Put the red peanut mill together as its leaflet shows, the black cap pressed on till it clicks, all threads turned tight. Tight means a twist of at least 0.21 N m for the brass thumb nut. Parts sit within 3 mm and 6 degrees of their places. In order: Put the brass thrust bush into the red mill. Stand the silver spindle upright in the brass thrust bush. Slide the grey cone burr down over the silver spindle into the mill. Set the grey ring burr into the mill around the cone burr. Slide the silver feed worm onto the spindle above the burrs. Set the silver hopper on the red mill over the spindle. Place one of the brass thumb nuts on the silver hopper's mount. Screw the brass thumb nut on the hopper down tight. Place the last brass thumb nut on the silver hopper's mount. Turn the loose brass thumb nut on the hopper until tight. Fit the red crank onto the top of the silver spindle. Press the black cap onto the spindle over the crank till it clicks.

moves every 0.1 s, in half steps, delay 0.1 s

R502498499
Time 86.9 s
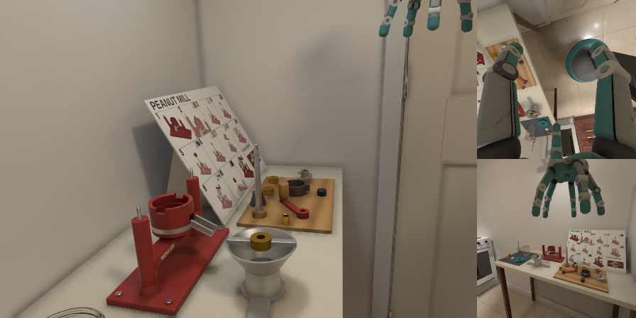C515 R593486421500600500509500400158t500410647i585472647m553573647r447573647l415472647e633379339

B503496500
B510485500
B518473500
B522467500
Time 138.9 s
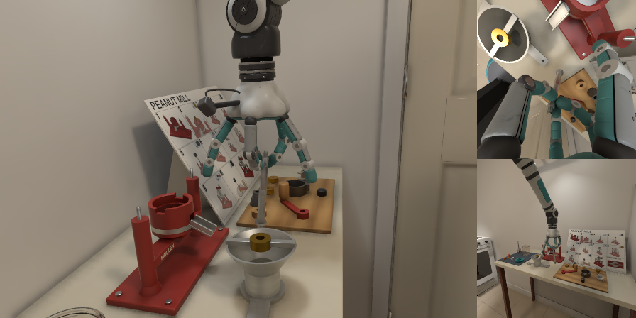C515 R506542391500600500533500594005t500489632i589471645m504506629r491511634l411471645e571407361

R485444495500502500500
R470448489499504498500t500504497r505493494
R457450487497504497500
R453456485496506495500
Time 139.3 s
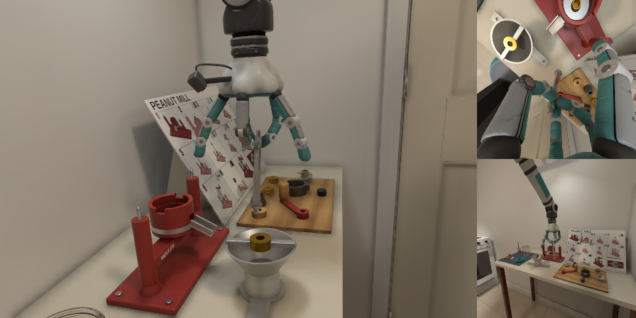C515 R502531390500600500535500594005t500489632i589471645m504506629r491511634l411471645e573404358

R449460484495508497500
R449462484495508497500
R449466484496508495500
R446468483496508495500
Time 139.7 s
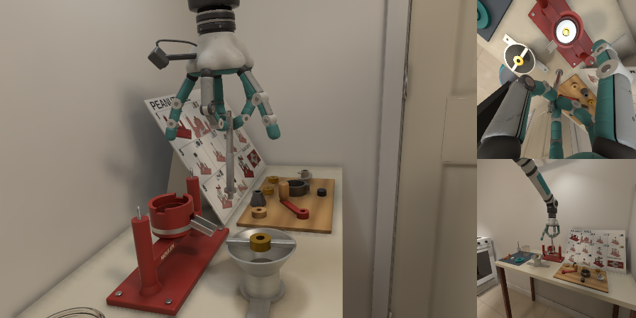C515 R491523387503600496540502592005t500489632i589471645m504506629r492511634l411471645e570407357

R445470482495508497500
R445472482496508498500
R442476482497506497500
R443482483497504497500
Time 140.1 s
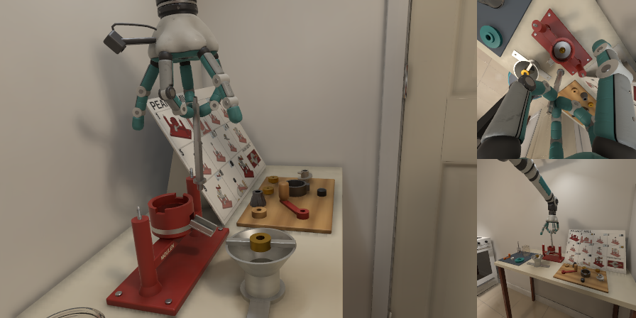C515 R478516383506600493546504589005t500489632i589471645m504506629r492511634l411471645e563415356

R453492485499504498500
R467498486
R483500493t500504498r505492493
hold
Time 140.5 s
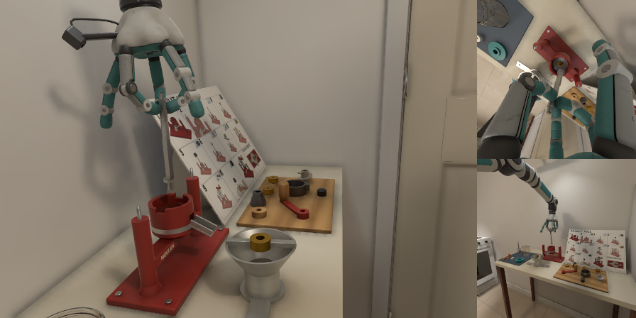C515 R467515379508599491548504588005t500489632i589471645m504506629r492511634l411471645e556425355

hold
hold
R503502492
R502506485
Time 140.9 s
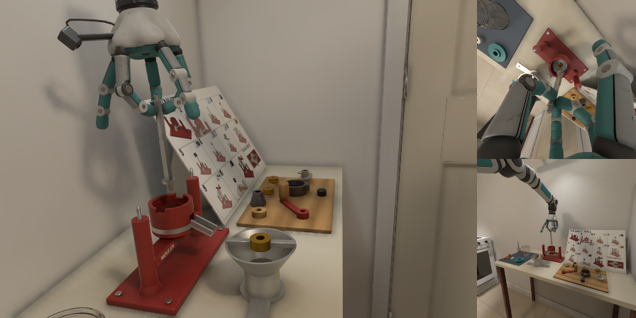C515 R466515379508599491548504588005t500488633i589471645m504506629r492511633l411471645e556426355

R504510486
R502514490
R502518496
R502520499
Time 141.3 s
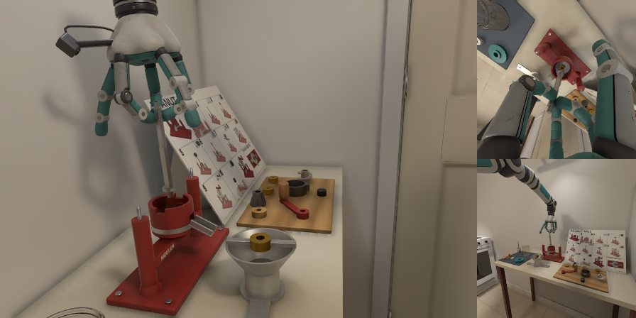C515 R466518377508599491548504588005t500488633i589471645m504506629r492511633l411471645e556426354

R503520500
R503518500
R503510500
hold
